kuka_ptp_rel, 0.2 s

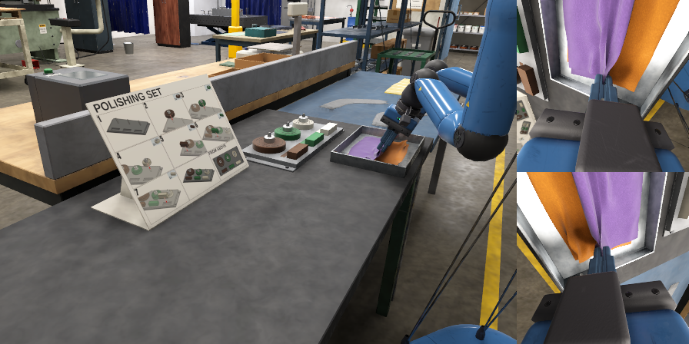R joints -19 13 90 6 -82 -107, 557 -27 63, 31 22 -93, 75 54 38, 3. L joints -23 -6 112 -19 -94 -35, 438 140 63, 31 22 -93, -75 -54 -37, 4. Torso joints 767. Base. Camera -447 978 487, 82 -39 -41, -42 -91 2

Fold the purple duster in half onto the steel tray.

R: PTP_REL {A1 1.05, A2 -4.47, A3 2.27, A4 1.24, A5 5.09, A6 -1.59}
R: GRIP(1.3)
L: PTP_REL {A1 -4.71, A2 -2.26, A3 -1.47, A4 -3.92, A5 3.26, A6 5.44}
L: GRIP(0.0)
